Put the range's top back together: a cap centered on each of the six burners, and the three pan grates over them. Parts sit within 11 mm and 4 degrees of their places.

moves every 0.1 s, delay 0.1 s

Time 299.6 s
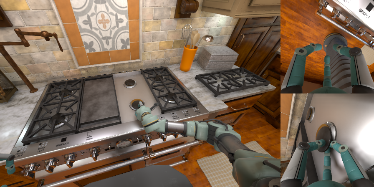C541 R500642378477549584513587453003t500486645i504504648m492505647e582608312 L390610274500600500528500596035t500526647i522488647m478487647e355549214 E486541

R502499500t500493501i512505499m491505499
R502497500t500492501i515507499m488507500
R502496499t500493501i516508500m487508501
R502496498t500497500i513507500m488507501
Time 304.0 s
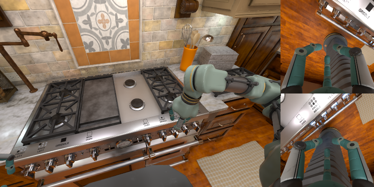C541 R540604325494600507562509422030t500477646i520512647m480511647e612560315 L390609274500600500528500596035t500526647i522488647m478487647e355549213 E486541

B502487499
B504480498
B505473497
B506467496
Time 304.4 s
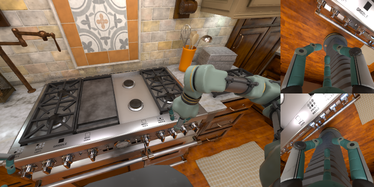C541 R541604325495600507562509422030t500477646i520512647m480511647e615560315 L391610275500600500528500596035t500526647i522488647m478487647e358549216 E486541

B506460496
B507455496
B508450495
B509445495
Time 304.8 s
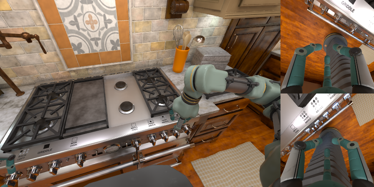C541 R541604325494600507562509422030t500477646i520512647m480511647e615560315 L391610274500600500528500596035t500526647i522488647m478487647e358549215 E486541

B509440494
B510436494
B511433493
B511430493
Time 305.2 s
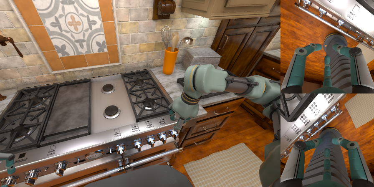C541 R541604325494600507562509422030t500477646i520512647m480511647e616560316 L391610275500600500528500596035t500526647i522488647m478487647e359549216 E486541

B511428492
B512426492
B512425492
B512424493
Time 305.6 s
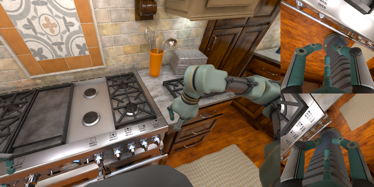C541 R540604325494600507562509422030t500477646i520512647m480511647e616560316 L390610274500600500528500596035t500526647i522488647m478487647e359549215 E486541

B512425493
B512426493
B511428492
B511430493
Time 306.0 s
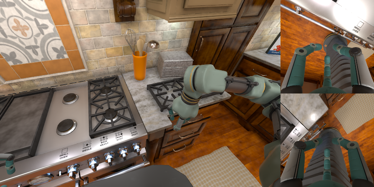C541 R540604325494600507562509422030t500477646i520512647m480511647e615560315 L390609274500600500528500596035t500526647i522488647m478487647e358549215 E486541

B511433493
B510436494
B509440494
B509444494
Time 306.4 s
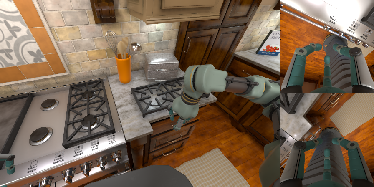C541 R540604324494600507562509422030t500477646i520512647m480511647e614560315 L390609274500600500528500596035t500526647i522488647m478487647e357549214 E486541

B508449494
B507455495
B506461496
B506467497
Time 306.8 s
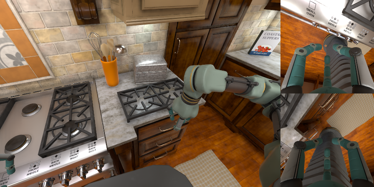C541 R540604324494600507562509422030t500477646i520512647m480511647e613560315 L390609274500600500528500596035t500526647i522488647m478487647e356549214 E486541

B505473498
B503479498
B502486499
B501493499
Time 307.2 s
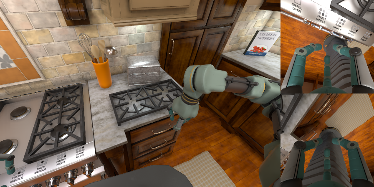C541 R540604324494600507562509422030t500477646i520512647m480511647e612560314 L390609274500600500528500596035t500526647i522488647m478487647e355549213 E486541

hold
hold
hold
hold
